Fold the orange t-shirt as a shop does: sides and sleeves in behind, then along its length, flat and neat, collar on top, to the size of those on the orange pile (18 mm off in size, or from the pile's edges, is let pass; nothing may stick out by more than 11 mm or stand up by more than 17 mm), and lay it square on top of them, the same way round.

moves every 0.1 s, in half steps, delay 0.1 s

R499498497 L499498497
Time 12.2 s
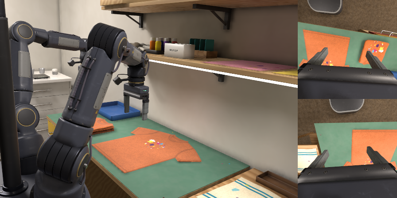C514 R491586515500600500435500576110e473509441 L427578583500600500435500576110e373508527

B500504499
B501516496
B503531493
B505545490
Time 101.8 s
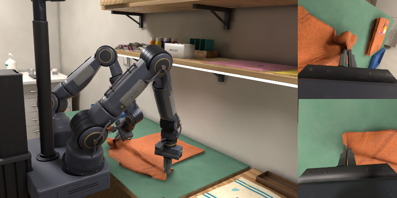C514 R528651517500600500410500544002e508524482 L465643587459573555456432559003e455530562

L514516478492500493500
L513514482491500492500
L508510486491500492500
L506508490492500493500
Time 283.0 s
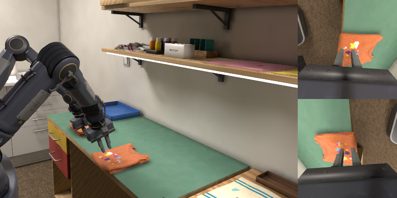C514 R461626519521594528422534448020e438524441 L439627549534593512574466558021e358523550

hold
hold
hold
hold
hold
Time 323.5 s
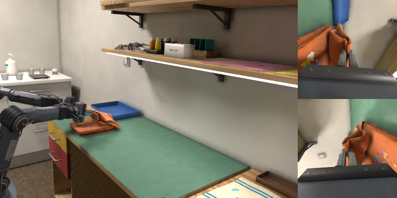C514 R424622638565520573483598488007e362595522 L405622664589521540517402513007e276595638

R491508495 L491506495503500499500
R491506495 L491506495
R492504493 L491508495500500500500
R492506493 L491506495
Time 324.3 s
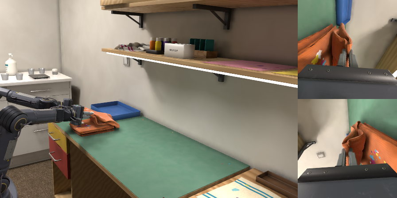C514 R421625636565520573483598488007e361595520 L403625661589520540517402512007e274595638

R492506493 L492506493
R492508493 L492506493
R492508493 L492508493
R492506493 L492508493
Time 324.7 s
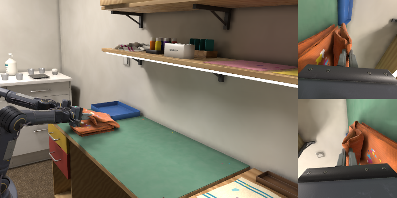C514 R419627635565520573483598488007e360595519 L401627661589520540517402512007e273595637

R492504493 L492506493
R490506494 L490506494
R491506495 L490506494
R492506493 L491506495501500498500
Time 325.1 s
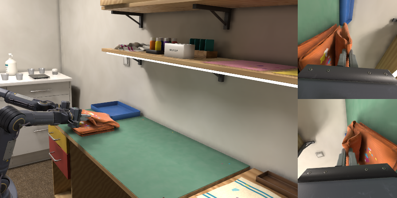C514 R418629634565520573483598488007e360595518 L399629659589520540517402512007e272595637

R492506493 L494506494
R491506495 L492508493
R491506495 L492508493
R492508493 L491508495
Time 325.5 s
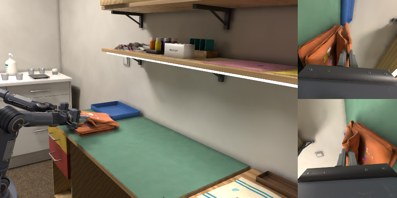C514 R416630633565520573483598488007e359595518 L398630658590519540516402512007e271595637

R492508493 L491508495
R492506493 L492506493
R492506493501500498500 L492506493
R492506493 L492506493
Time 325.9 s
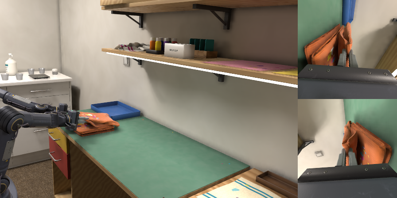C514 R415632632565520573484598488007e359595517 L396632657590520540516402512007e270595637

R491506495 L492506493
R492506493 L492506493
R492508493 L491506495501500498500
R492506493 L491506495
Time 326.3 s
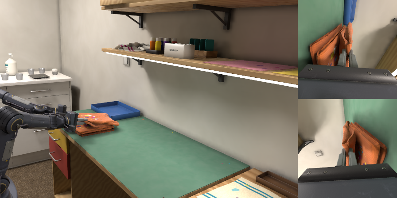C514 R414634631565519573484598488007e359595516 L395634656590519540516402512007e270594637

R491506495 L491506495
R492506493 L492506493
R492506493 L492508493
R492506493501500498500 L492508493
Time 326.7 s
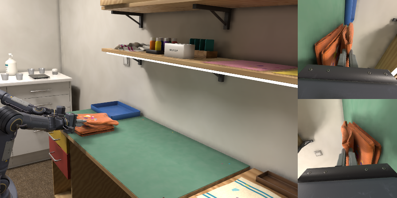C514 R412636630565519574484598488007e358594516 L394636655590519540515402511007e269594637

R492506493 L491506495
R492506493 L491506495
R490504494 L491506492
R491504495 L491506492503500499500
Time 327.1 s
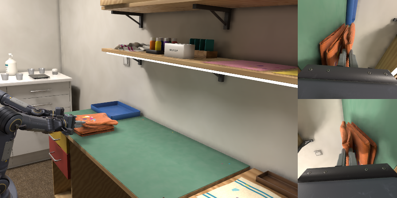C514 R411637629565519574485598489007e358594515 L392637654590519540515402511007e268594637

R491506492 L491506492
R491506492501500498500 L491506495
R491504492 L491504495
R491504495 L492504493
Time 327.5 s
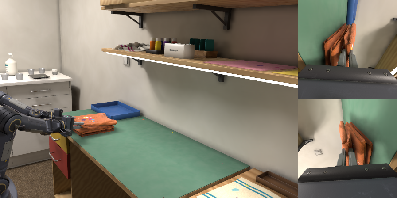C514 R409638627565518574486598489007e358594514 L390639653590518540515402510007e267594637

R492506493 L491504492501500498500
R491504492 L491504492
R491502492501500498500 L490504494
R491502495 L491504495
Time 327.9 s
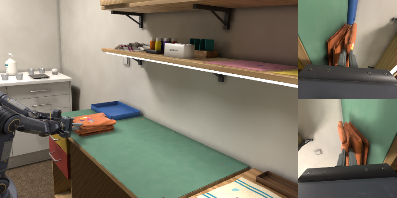C514 R407640626565517574486598489007e357594514 L389640651590517540514401510007e267594636

R495502497 L495502497
R497500498 L497500496
hold
hold
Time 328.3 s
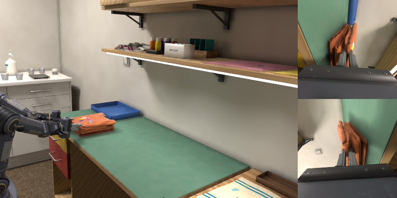C514 R407640626565517574486598489007e357594514 L388640651590517540514401510007e266594636

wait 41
R499500497
hold
R498498495 L497500496
R497498494 L497498494
L497498494
R497500496 L497498496
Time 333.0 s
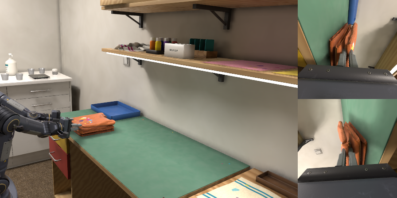C514 R406640625565517574486598489007e357594513 L388640650590517540514401510007e266594636

L499498497
R499498497500500500504 L499498497498500499504
L498496499
R499496497500500500511 L498496499500500500511
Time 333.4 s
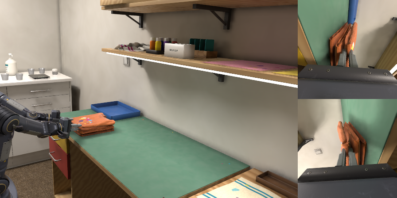C514 R407640625565517574486598489007e356594513 L388640650590517540514402511007e266594636

R498494499 L498494499
R498496499500500500508 L498496499500500500508
R498492499 L500492500500500500500
R498494499499500502506 L500494500499500502506
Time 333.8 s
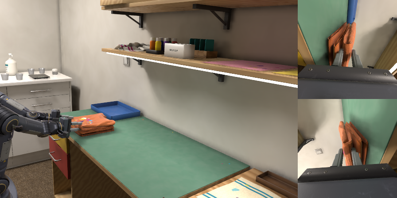C514 R407639625565517574487599490026e356594512 L388639650590516540513401510026e266594636

R500490500 L500490500500500500500
R500490500500500500500 L500492500
L500492500
R498492499 L498492499
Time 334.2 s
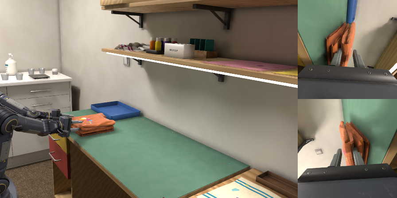C514 R407638625565517574486598489032e355594512 L388638650590517540514401510032e265594636

hold
R498498499500500500503 L498498499500500500503
hold
hold
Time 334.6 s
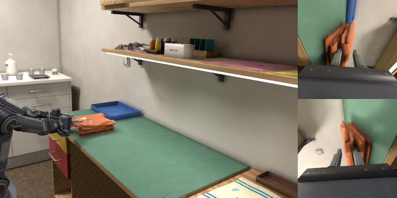C514 R407637625565517574486598489032e355594512 L388637650590517540514401510032e265594635

hold
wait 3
R497498498 L497498498
R496498495 L495498497
R492498493 L491498492
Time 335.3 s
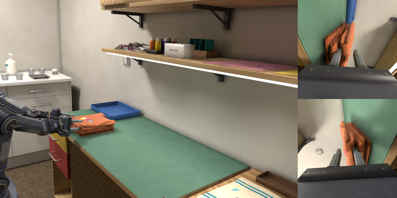C514 R407637625565517574486598489035e355594512 L388637650590517540514401510035e265594635

R489498491 L487498490
R486498492 L487498490
R485498489 L487498490
R485498489 L486500488
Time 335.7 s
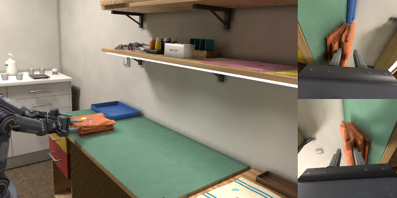C514 R404637623565517574486598489035e353594510 L386637649590517540514401510035e262594634

R485498489 L486498488
R487500490 L485498489
R488500489 L485498489
R486498488502500501500 L485500489
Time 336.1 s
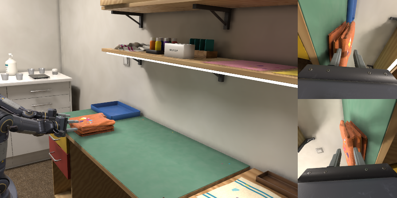C514 R402637621565517574486598489035e352594508 L383637647590517540514401510035e261594633

R485498489 L485500489
R485498489 L485498489
R485498489 L485498489
R485498489 L487498490
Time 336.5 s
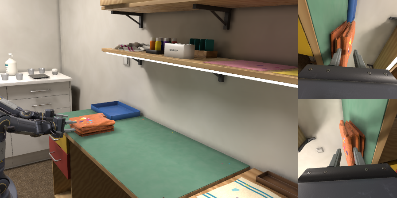C514 R399637619565517574486598490035e349594505 L380637644590517540514401510035e257594632

R486500492 L487498490
R490498494 L491498492
R493498496 L494500494
R496498495
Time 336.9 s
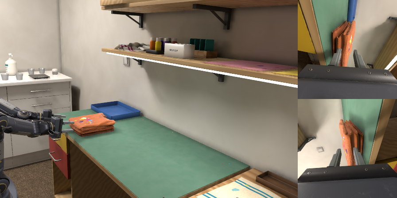C514 R397637617565517574486598490035e348594504 L378637643590517540514401510035e255594631

hold
L498498499
hold
L498498499
R498496499 L497494498499500502500
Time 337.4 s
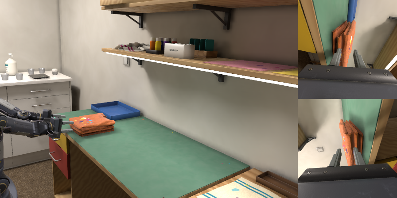C514 R396637617565517574486598490035e348594504 L378637642590517540514401510035e255594631

R497490498497500501504 L497490498498500503504
R496482495494500506500 L494482499497500505500
R495476493493500508508 L491476500493500508508
R495468493492500509500 L489468499491498511500
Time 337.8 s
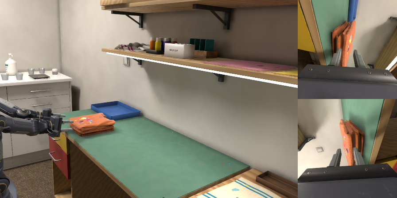C514 R396635617565521573483598487035e346594501 L377635642589521540517402512037e252594629

R496464491490500513514 L489464499490498513505
R496460491489500515500 L488462500490500513500
R497460494489500515503 L489462503489500515504
R500462496489502515500 L493462505488500516500
